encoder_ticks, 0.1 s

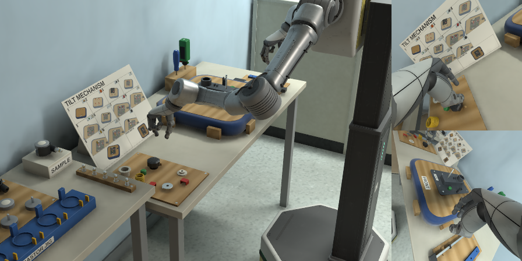R joints -4 62 -34 140 32 -54 20, 404 -258 180, 1 0 -100, 76 65 1, 26, tips 15 29 134, 26 71 135, 6 72 135, -11 43 71. L joints 4 62 -32 105 27 -46 48, 548 470 113, -1 -1 -100, -100 -7 1, 14, tips 15 -29 134, 16 -72 136, 7 -47 80, -11 -44 72. Torso joints 869. Base. Camera -458 1999 1116, 43 -77 -48, -87 -49 0
2002,2753,1659,3638,2408,1429,2273,26,15,29,134,26,71,135,6,72,135,-11,43,71,2094,2750,1689,3241,2355,1525,2600,14,15,-29,134,16,-72,136,7,-47,80,-11,-44,72,869,0,0,2048

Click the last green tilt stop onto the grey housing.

2003,2753,1659,3638,2408,1429,2273,26,15,30,134,26,71,135,6,71,135,-11,43,72,2093,2776,1692,3159,2415,1607,2547,14,15,-29,134,16,-72,136,7,-47,80,-11,-44,71,869,0,0,2048
